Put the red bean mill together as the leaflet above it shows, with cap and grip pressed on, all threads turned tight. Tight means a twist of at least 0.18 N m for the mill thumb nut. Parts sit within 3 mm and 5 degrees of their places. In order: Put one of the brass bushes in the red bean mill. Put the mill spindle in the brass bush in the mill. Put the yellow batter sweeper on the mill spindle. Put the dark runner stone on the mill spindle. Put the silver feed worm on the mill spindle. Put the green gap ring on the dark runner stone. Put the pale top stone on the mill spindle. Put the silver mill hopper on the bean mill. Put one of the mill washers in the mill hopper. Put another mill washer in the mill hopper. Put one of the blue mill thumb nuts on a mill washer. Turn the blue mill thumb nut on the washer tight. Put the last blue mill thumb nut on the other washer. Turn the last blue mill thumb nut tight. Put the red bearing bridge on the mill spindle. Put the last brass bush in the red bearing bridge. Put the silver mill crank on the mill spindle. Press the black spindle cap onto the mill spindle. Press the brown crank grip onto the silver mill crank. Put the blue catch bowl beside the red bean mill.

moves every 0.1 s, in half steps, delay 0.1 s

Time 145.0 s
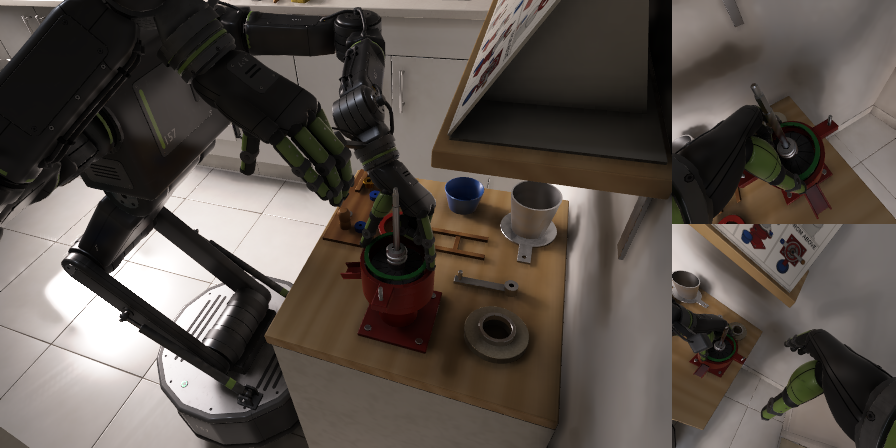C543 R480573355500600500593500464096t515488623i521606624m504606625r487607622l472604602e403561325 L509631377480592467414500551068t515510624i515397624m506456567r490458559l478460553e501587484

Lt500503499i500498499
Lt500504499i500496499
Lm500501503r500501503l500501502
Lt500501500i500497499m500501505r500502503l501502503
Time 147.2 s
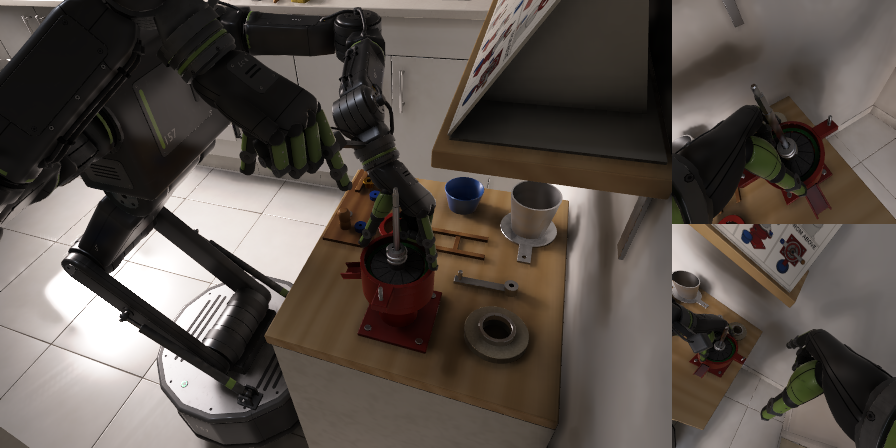C543 R480573355500600500593500464072t515488623i515606624m506544575r490540566l479539560e403561325 L509631377480592467414500551072t515512623i515394623m506457574r490460566l479461559e501587484

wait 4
R518520503503500500500t500505501i500495501 L499474504
R539544504505500496500t500512501i500489501 L499450509501500498500
R559564504508500496500t500513501i500486501 L499440529505496496500e503454517
R568574502510500497500t500506500i500494500 L497444555508494496500e505454531
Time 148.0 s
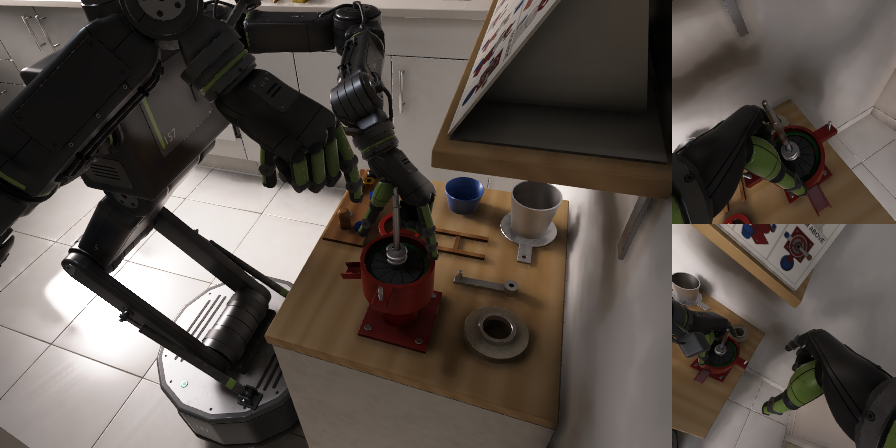C543 R486579355501600503593500464059t515496624i515597625m506544575r490540566l479539560e404563325 L509625378481593468414500551072t515512623i515394623m506457574r490460566l479461559e501585484

R572580503511500495500t500505500i500496500 L497442579509494494500e505456554
R572578506509500494500t500506501i500493501m500500499r500500499l500500499 L497440592509494494500
R572582503509500494500t500502500i500498500r500500499 L495440598511492495500
R572580503509500494500m500499500r500500501 L495436595510492497500
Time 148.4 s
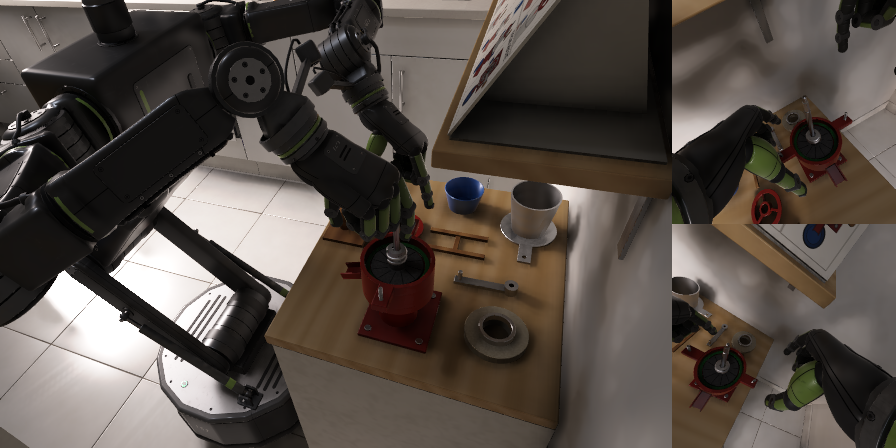C543 R501596356503599511593501464047t515504625i516588626m506544574r490540566l479539559e411571325 L509613395487596474411500546072t515512623i515394623m506457574r490460566l479461559e502575495

R573582501510500493500m500500501r500500501 L494436597510492497500
R572580503510498493500l500500501 L496438596510492497500
R571580505511500495500 L496438596510492497500e482460569
R571580505509500494500 L496438594510492497500
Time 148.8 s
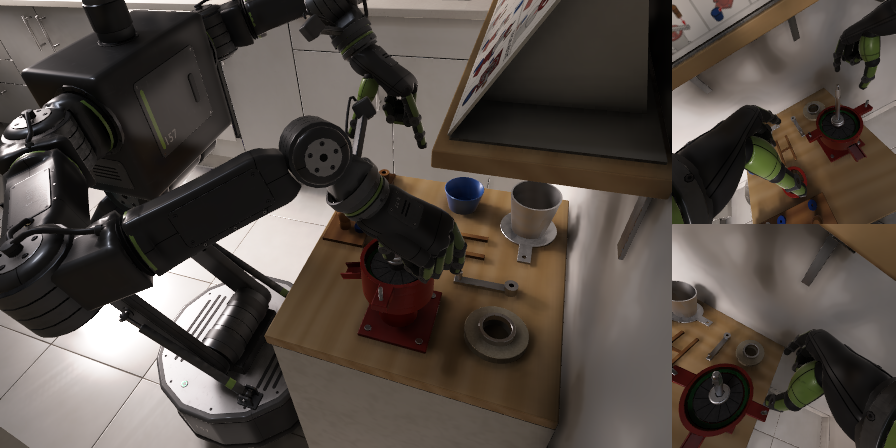C543 R518614356507598519594500465049t515503624i515590625m506544575r490540566l479539560e420580328 L509600416491597479409500540072t515512623i515394623m506457574r490460566l479461559e500568510

R570582506509500494500 L495450578507494498500
R567584507509500494500 L497466555506496499500
R566586508509500494500 L498480530
R563586512509500494500 L499490512
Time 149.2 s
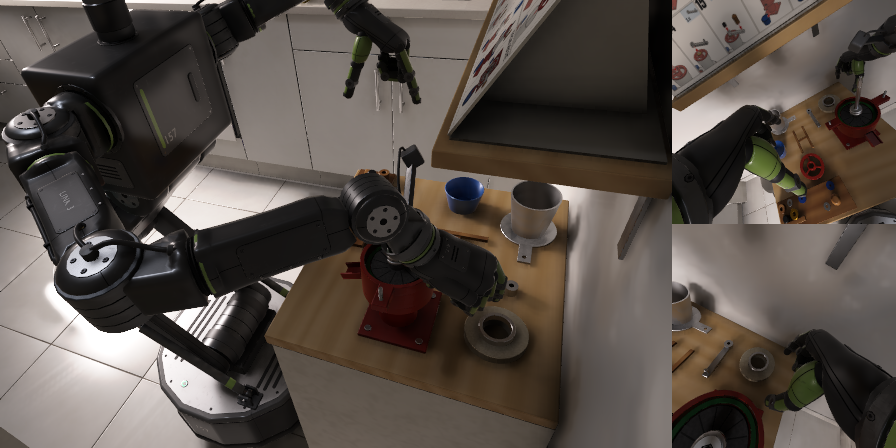C543 R533632358509596526594501465049t515503624i515590625m506544575r490540566l479539560e430589334 L508591430494598483407500536072t515512623i515394623m506457574r490460566l479461559e496562522

R560588516509502494500
R553586519509502494500
R543570516508500496500
R529548514505500496500
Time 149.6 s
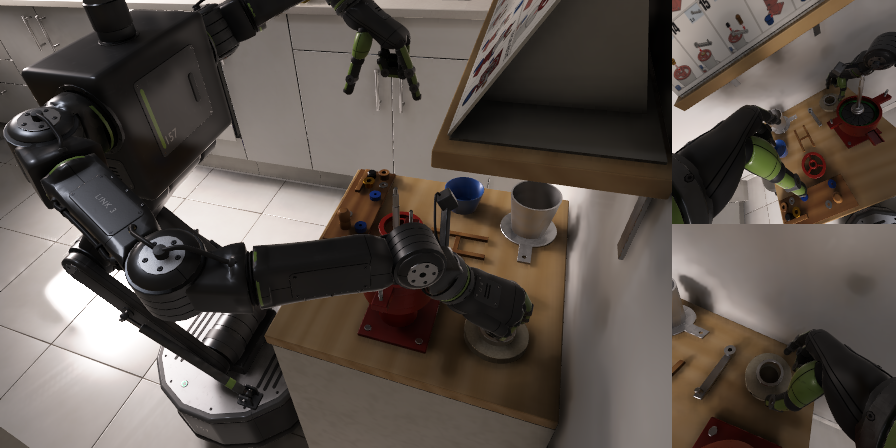C543 R545651361512594533594501465049t515503624i515590625m506544575r490540566l479539560e440599345 L508591431493598483407500537072t515512623i515394623m506457574r490460566l479461559e496562523

R514524508
R505508504501502498500
hold
hold
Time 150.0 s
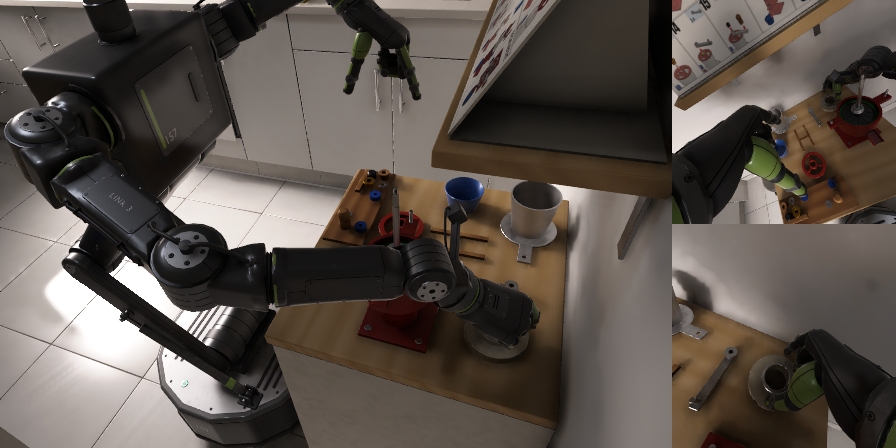C543 R549656363513593535593500464049t515503624i515590625m506544575r490540566l479539560e444603351 L508590431493598483407500537072t515512623i515394623m506457574r490460566l479461559e496562523

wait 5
R494494501
hold
hold
hold
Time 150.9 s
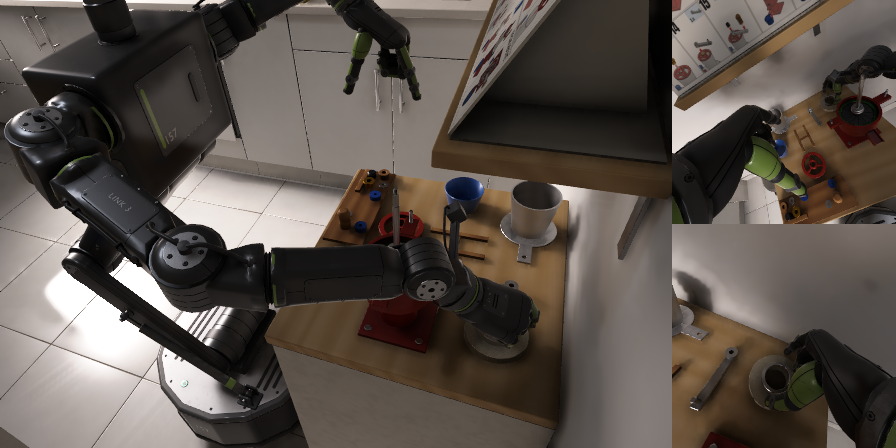C543 R549656363513593535593500464049t515503624i515590625m506544575r490540566l479539560e443603350 L508591431493598483407500537072t515512623i515394623m506457574r490460566l479461559e496562523

hold
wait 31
R501512498501500498500
R502526497502500497500
R501532498
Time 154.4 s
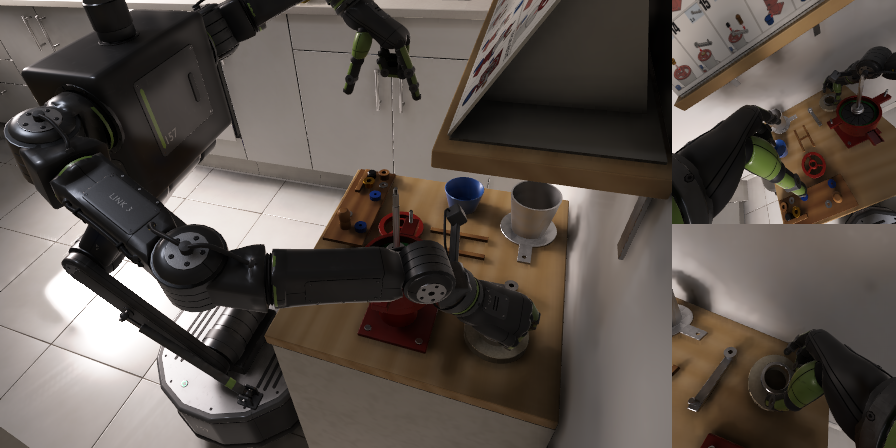C543 R549658362514592536593500464049t515503624i515590625m506544575r490540566l479539560e443604351 L508591431493598483407500537072t515512623i515394623m506457574r490460566l479461559e496562523

R499528502
R497516500
hold
Rt499501500
